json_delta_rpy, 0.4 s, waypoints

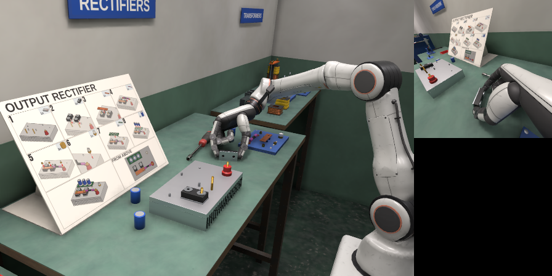R 579 -26 21, -29 60 -75, 89 46 2, 32, tips 22 30 176, 22 103 178, 9 64 89, -14 60 80, -31 59 72. Base. Camera 155 950 476, 43 -83 -36, -88 -48 6

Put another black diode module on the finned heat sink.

{"arm": {"position": {"x": -0.3, "y": 1.0, "z": 9.1}, "rotation": {"roll": -4.7, "pitch": -2.6, "yaw": 0.1}, "grip": 0.12, "thumb": {"thumb_x": 1.4, "thumb_y": 28.4, "thumb_z": -7.1}, "index": {"index_x": 3.5, "index_y": -28.3, "index_z": -7.4}, "middle": {"middle_x": 0.0, "middle_y": -0.2, "middle_z": -0.9}, "ring": {"ring_x": -1.0, "ring_y": 1.7, "ring_z": -0.9}, "little": {"little_x": 0.8, "little_y": -0.6, "little_z": -0.1}}}
